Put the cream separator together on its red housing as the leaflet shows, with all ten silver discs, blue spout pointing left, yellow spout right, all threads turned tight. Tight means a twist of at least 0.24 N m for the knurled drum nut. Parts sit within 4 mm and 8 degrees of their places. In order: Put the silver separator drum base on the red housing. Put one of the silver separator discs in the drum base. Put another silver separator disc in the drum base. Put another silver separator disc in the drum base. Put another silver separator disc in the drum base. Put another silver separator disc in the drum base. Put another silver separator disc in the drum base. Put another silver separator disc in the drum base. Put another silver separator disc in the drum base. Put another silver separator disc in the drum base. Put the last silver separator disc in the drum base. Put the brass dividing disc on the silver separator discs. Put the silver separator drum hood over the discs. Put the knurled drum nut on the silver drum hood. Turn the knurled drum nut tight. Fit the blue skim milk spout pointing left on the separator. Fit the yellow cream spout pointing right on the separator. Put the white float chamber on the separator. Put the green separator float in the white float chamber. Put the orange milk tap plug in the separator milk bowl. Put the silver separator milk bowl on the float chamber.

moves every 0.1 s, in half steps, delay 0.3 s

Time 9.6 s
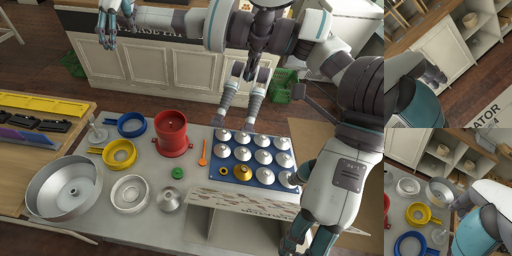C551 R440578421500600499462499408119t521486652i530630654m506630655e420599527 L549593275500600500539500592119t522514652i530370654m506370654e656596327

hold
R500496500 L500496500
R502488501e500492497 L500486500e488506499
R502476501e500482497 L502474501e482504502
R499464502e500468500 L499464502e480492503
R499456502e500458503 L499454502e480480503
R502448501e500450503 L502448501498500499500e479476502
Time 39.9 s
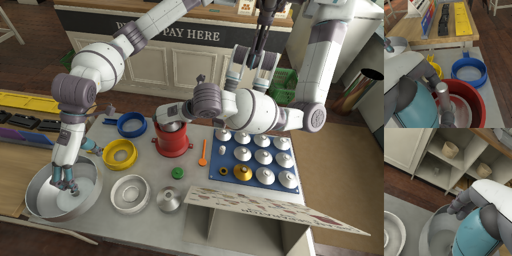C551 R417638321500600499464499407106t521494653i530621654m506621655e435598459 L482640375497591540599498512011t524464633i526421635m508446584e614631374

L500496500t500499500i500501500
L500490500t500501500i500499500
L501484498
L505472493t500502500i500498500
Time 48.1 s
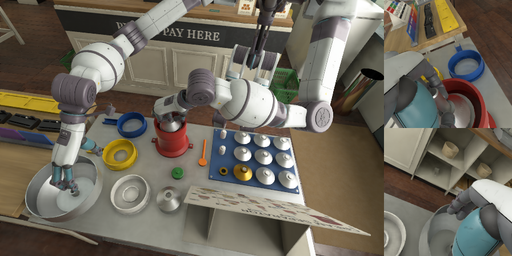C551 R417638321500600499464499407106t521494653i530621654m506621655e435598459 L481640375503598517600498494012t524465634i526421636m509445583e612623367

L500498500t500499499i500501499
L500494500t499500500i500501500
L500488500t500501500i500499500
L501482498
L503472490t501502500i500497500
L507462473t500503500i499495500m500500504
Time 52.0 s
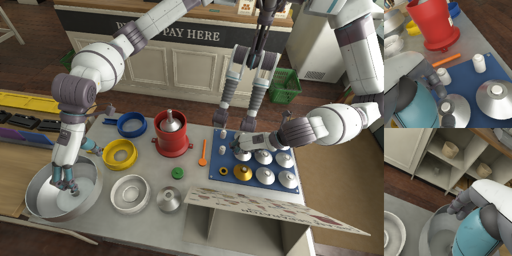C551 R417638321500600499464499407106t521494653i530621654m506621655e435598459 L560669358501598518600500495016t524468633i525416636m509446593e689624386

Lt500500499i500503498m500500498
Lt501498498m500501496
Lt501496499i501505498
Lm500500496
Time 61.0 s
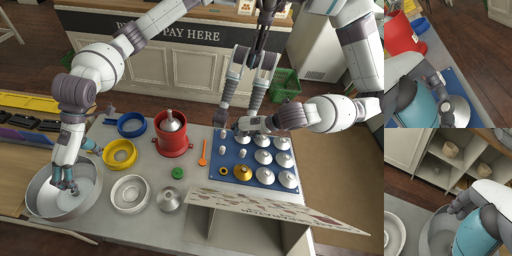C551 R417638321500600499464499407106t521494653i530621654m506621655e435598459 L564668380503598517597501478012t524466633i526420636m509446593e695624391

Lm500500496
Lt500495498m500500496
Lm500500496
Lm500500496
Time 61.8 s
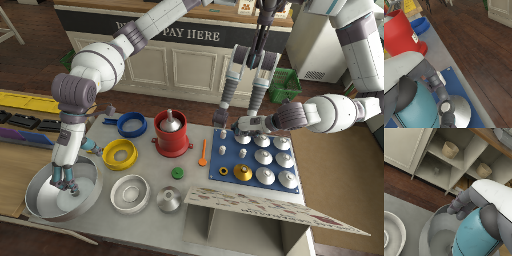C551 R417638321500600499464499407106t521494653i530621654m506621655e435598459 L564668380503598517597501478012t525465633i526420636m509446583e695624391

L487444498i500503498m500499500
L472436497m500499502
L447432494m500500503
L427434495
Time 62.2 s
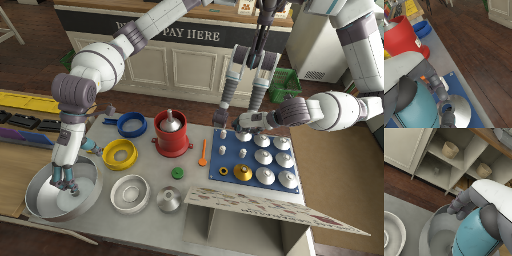C551 R417638321500600499464499407106t521494653i530621654m506621655e435598459 L563660380503599517597501478012t524465633i526420636m509445580e694622388

L417436492500500497500
L414438493
L413440495
L413442495
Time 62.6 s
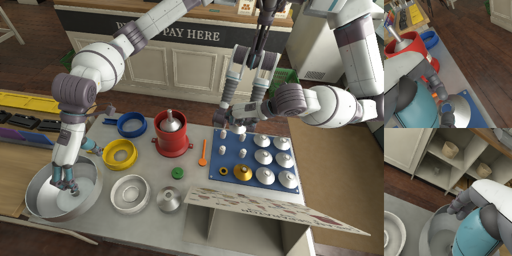C551 R417638321500600499464499407106t521494653i530621654m506621655e435598459 L547644379504599517597500478012t524465633i526420635m509445583e678625379

L414440493
L414440493
L414440493
L414442493
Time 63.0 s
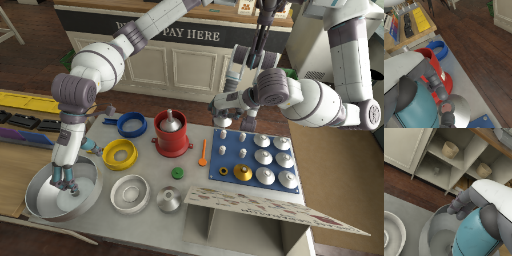C551 R417638321500600499464499407106t521494653i530621654m506621655e435598459 L530633378504598517597500477012t524465633i526420635m509445583e656625369

L413444495500500500500
L410450495
L407458493m500500501
L403468492497500500500
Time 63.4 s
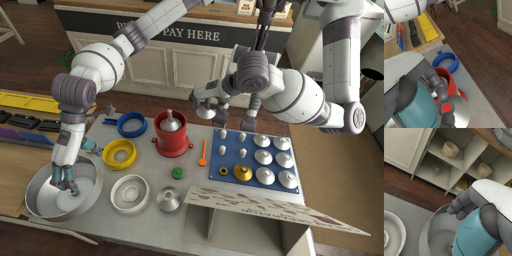C551 R417638321500600499464499407106t521494653i530621654m506621655e435598459 L509619377505598518597499477012t524465633i526420635m509445583e634620362

L403486492i501504499m500499500
L409506494500500500500t500497499m500500498
L435526495t500496498i501505498m500500497
L463538496i501506498m500500497
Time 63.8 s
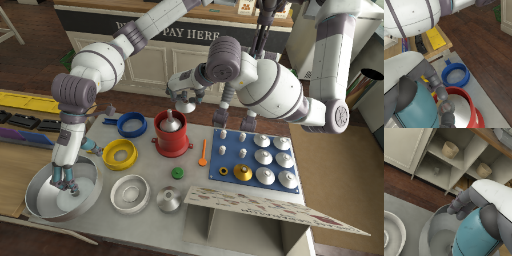C551 R417638321500600499464499407106t521494653i530621654m506621655e435598459 L491614376505598517597499477012t524465633i526420635m509445583e612613359

L488542496t500495498
L500536500m500499498
L502522501t500496498
Lt500498499i500504498
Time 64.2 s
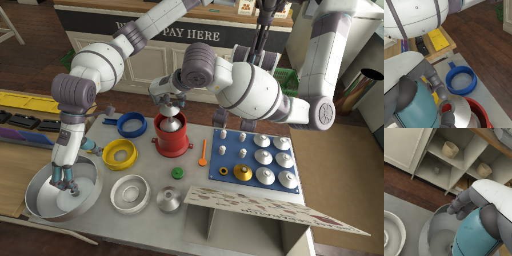C551 R417638321500600499464499407106t521494653i530621654m506621655e435598459 L481620375506598517597498477012t524465633i526421636m509445580e605614361

Li500503499m500501502
Lm500501503
L501502498m500501504
L503508500497500500500
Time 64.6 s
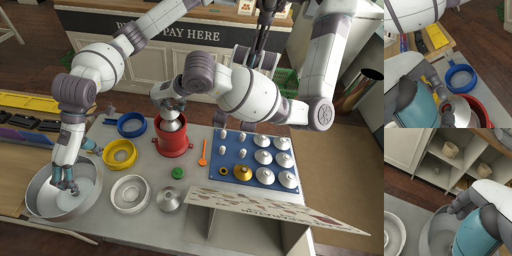C551 R417638321500600499464499407106t521494653i530621654m506621655e435598459 L481623375505598517597499477013t524465633i526421636m509444579e606615362

L502516501
L502526501499500502500
L500534500
L500546500499500502500
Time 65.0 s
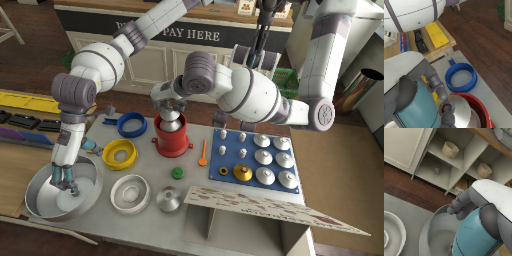C551 R417638321500600499464499407106t521494653i530621654m506621655e435598459 L482625375505599516597499477012t524465633i526420636m509445583e607616362

L500552500
L500544500
L500530500
L500514500
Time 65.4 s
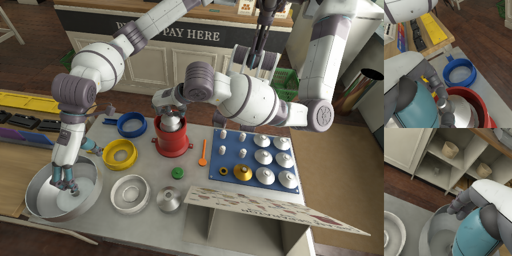C551 R417638321500600499464499407106t521494653i530621654m506621655e435598459 L482635375504599516597499477012t524465633i526420636m509445583e610620365

hold
hold
L500498500t500499499
L500496500t500499500i500501500
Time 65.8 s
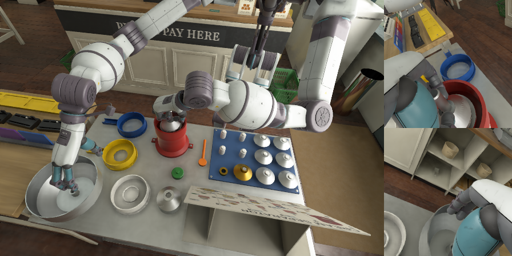C551 R417638321500600499464499407106t521494653i530621654m506621655e435598459 L482638375504599515597500477012t524465633i526420636m509445583e610621366

L500490500t500501500i500499500
L501482498
L503470490t500502500i500498500
L504462473t500504500i499495499m500500504
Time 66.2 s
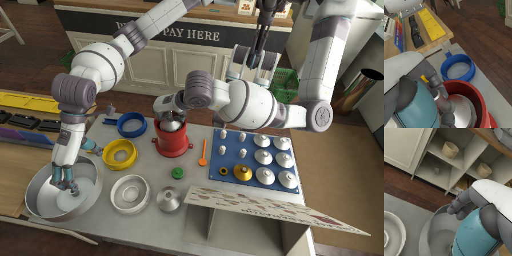C551 R417638321500600499464499407106t521494653i530621654m506621655e435598459 L482637375504599515597500477013t524466633i526420636m509445583e610621366

L509468440t500502500m500500507
L514480412m500500507
L517492394m500500505
L519498391
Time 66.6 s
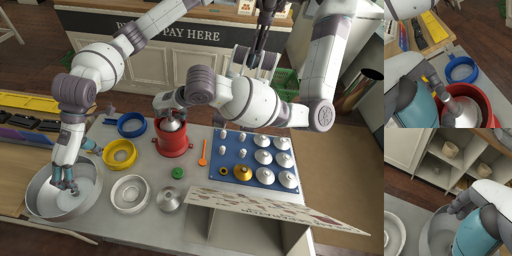C551 R417638321500600499464499407106t521494653i530621654m506621655e435598459 L483630366504599515597500477018t524469633i525415635m509446589e610617362

L525500393m500500502
L532500397500500500500
L551500408
L570500422
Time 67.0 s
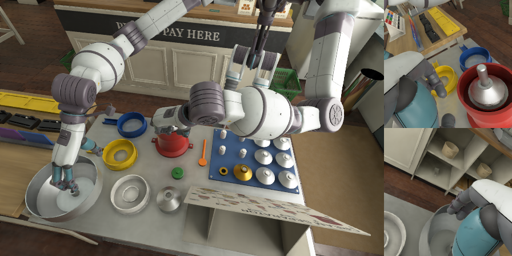C551 R417638321500600499464499407106t521494653i530621654m506621655e435598459 L487629343504599516597500477018t524468633i525415635m509446593e611611357

L588500442
L601500459
L606500472500500500500
L607500478e593502500
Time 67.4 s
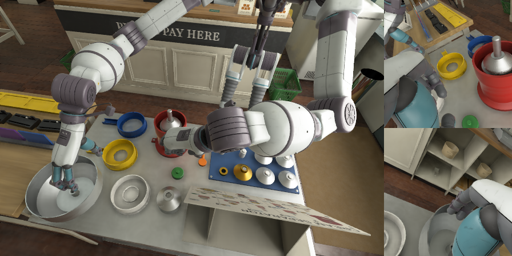C551 R417638321500600499464499407106t521494653i530621654m506621655e435598459 L503629328504599516597500477018t524468633i525415635m509446593e621608354

L606500479
L608500479
L608500479503500500500
L607502481
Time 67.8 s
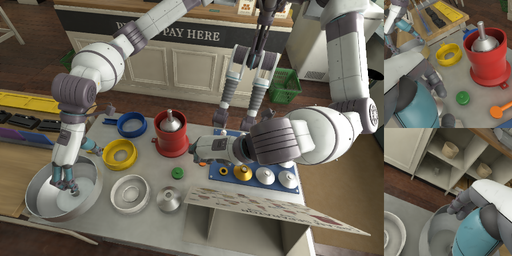C551 R417638321500600499464499407106t521494653i530621654m506621655e435598459 L526630322503599515597500477018t524468633i525415635m509446593e641609354

L606508489
L605514501
L599526524
L587536543
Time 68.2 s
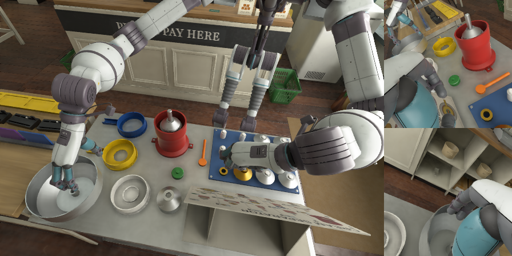C551 R417638321500600499464499407106t521494653i530621654m506621655e435598459 L546630319503599516597501477018t524468633i525415635m509446593e659609357

L571548563
L558552573
L551556580
L549556579
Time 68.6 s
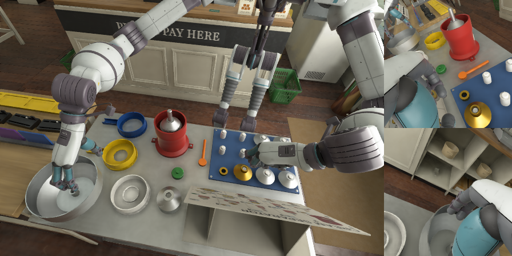C551 R417638321500600499464499407106t521494653i530621654m506621655e435598459 L565637327503599516597501477018t524468633i525415635m509446593e679612367

L549558579
L546562577
L536566563
L526566543
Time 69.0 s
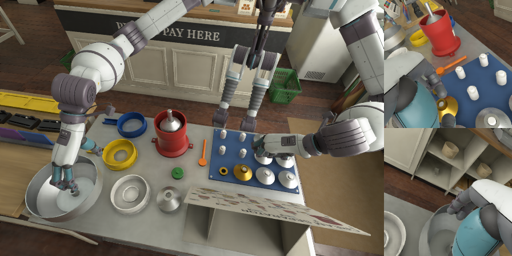C551 R417638321500600499464499407106t521494653i530621654m506621655e435598459 L576649344503599516597500477018t524468633i525415635m509446593e695614380

L514560522
L504550508
L500536500
L500524500
